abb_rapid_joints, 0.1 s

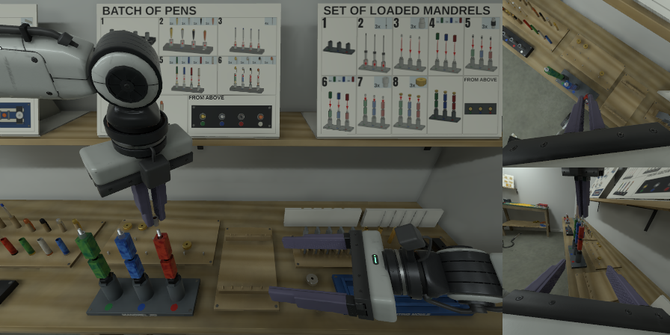R joints 114 52 -143 121 -131 -19 30, 422 -35 1000, 23 91 -34, 97 -24 0, 100. L joints 129 37 -112 109 105 -91 114, 445 203 1086, 18 21 -96, 75 -66 0, 10. Torso joints 374. Base. Head 4 31. Camera 160 6 1367, 85 6 -52, 7 -100 0
T_ROB_R: MoveAbsJ [114.3,52.1,-143.3,121.4,-130.6,-19.5,30.4], vmax, fine, tool0;
T_ROB_R: g_MoveTo 99.7;
T_ROB_L: MoveAbsJ [129.0,37.2,-111.5,109.4,105.3,-90.6,114.2], vmax, fine, tool0;
T_ROB_L: g_MoveTo 10.5;
Set_torso [374.4];
Set_base [0.0,0.0,0.0];
Set_head [4.1,31.0];

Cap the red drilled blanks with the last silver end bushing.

T_ROB_L: MoveAbsJ [128.5,37.3,-111.8,110.1,104.6,-90.0,114.7], vmax, fine, tool0;
T_ROB_L: g_MoveTo 0.4;
